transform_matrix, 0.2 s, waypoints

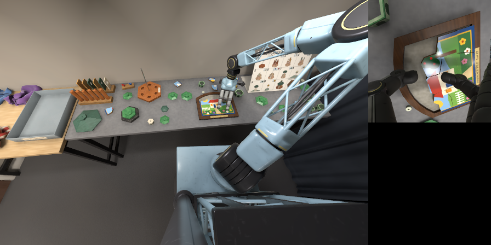R 589 -118 54, -16 2 -99, -95 28 16, 45, tips 0 -35 158, 30 122 159, 0 33 161, -30 125 157. Base. Head -2 63. Camera 3 201 804, 45 -1 -89, -3 -100 0
matrix: -0.278 -0.947 -0.161 0.589 -0.960 0.278 0.023 -0.118 0.023 0.161 -0.987 0.054; gripper: 0.045; thumb: 0.000 -0.035 0.158; index: 0.030 0.122 0.159; middle: 0.000 0.033 0.161; ring: -0.030 0.125 0.157
base: 0.000 0.000 0.000
head: -0.030 1.099

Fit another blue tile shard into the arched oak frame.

matrix: -0.605 -0.789 -0.111 0.611 -0.795 0.607 0.020 -0.120 0.051 0.100 -0.994 0.056; gripper: 0.046; thumb: 0.000 -0.036 0.158; index: 0.030 0.126 0.156; middle: 0.000 0.033 0.160; ring: -0.030 0.124 0.157
head: -0.028 1.099
